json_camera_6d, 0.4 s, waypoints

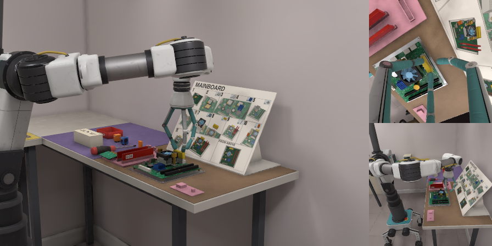R -9 87 1710, 0 98 22, 94 7 -33, 35, tips 0 -24 199, 20 12 199, -20 12 199. Base. Camera 510, 0 -98 -21
{"arm": {"position": [-0.009, 0.087, 1.710], "rotation": [0.340, -0.205, 0.918, 0.940, 0.074, -0.332], "gripper": 0.035, "thumb": [0.000, -0.024, 0.199], "index": [0.020, 0.012, 0.199], "middle": [-0.020, 0.012, 0.199]}, "base": [0.000, 0.000, 0.000]}

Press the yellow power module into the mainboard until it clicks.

{"arm": {"position": [-0.009, 0.102, 1.714], "rotation": [0.340, -0.205, 0.918, 0.940, 0.075, -0.332], "gripper": 0.017, "thumb": [0.000, -0.017, 0.197], "index": [0.012, 0.007, 0.197], "middle": [-0.012, 0.006, 0.197]}, "base": [0.000, 0.000, 0.000]}
